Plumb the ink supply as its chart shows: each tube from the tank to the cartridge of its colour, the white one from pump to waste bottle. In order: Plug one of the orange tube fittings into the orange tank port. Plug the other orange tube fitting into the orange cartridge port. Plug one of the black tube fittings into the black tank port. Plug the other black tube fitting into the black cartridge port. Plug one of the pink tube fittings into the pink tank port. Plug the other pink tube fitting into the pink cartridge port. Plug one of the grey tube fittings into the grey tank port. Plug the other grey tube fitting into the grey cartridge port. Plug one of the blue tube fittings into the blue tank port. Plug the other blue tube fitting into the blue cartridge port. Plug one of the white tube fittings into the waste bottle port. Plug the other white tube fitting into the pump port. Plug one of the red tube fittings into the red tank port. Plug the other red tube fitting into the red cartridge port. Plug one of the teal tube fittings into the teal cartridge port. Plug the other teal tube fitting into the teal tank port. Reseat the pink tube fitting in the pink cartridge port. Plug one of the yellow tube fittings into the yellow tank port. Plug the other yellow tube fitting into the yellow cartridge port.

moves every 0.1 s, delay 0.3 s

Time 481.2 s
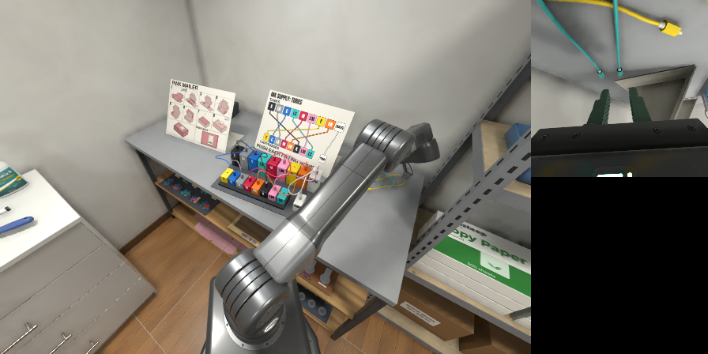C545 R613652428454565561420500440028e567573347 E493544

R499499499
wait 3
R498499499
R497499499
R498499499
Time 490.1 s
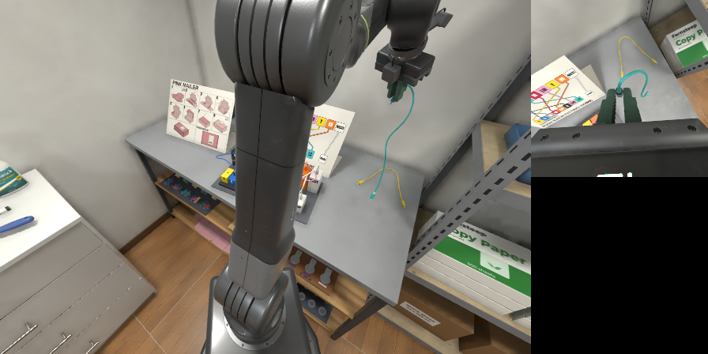C545 R587563386536589527553505415011e502510302 E493544

R496504496498499500500
hold
hold
hold
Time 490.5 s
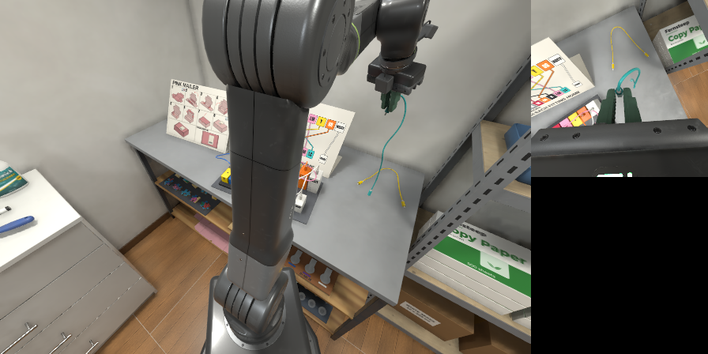C545 R584566383536591523556499417011e501510301 E493544

hold
hold
hold
hold
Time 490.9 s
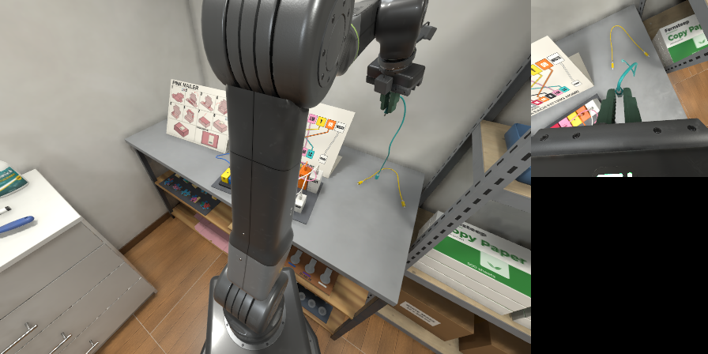C545 R584567382536591523556499417011e501510301 E493544

hold
hold
hold
hold
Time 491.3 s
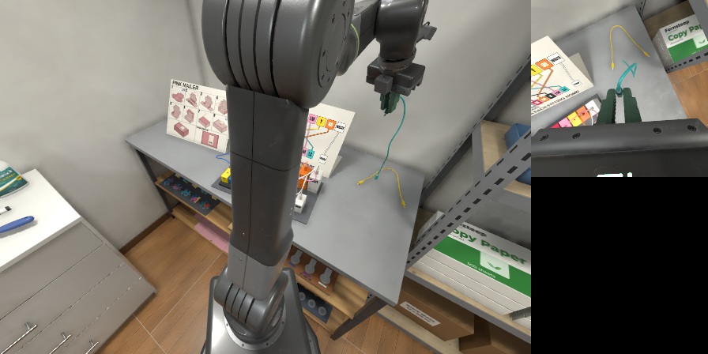C545 R584567382536591523556499417011e501510301 E493544

hold
hold
hold
hold
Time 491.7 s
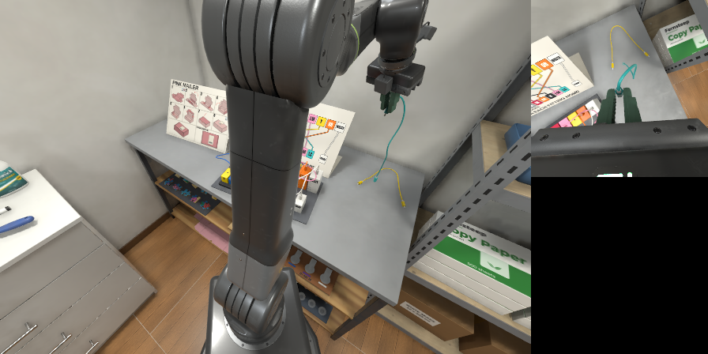C545 R584567382536591523556499417011e501510301 E493544

hold
hold
hold
hold
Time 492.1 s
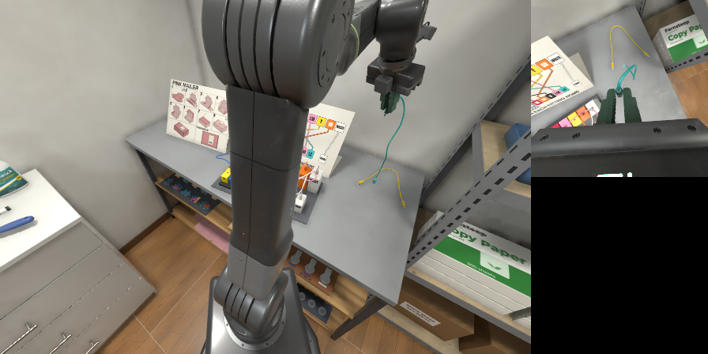C545 R584567382536591523556499417011e501510301 E493544

hold
hold
hold
hold
